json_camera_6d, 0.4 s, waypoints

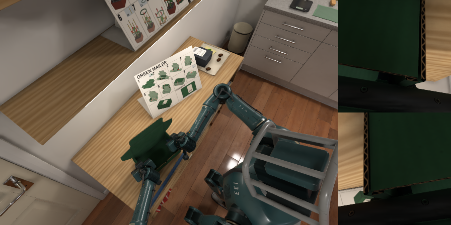R 2 155 1056, -42 3 91, -74 57 -36, 9. L -162 280 978, -41 3 91, -74 57 -35, 9. Base. Camera 1863, 0 -53 -85
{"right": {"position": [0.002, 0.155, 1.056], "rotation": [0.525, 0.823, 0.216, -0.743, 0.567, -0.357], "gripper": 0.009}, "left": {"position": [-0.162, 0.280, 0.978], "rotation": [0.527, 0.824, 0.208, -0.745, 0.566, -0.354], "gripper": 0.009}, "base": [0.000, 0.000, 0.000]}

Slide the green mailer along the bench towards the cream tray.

{"right": {"position": [0.002, 0.156, 1.057], "rotation": [0.525, 0.823, 0.217, -0.743, 0.567, -0.356], "gripper": 0.000}, "left": {"position": [-0.162, 0.280, 0.978], "rotation": [0.532, 0.820, 0.212, -0.744, 0.572, -0.344], "gripper": 0.000}, "base": [-0.004, -0.026, 0.011]}
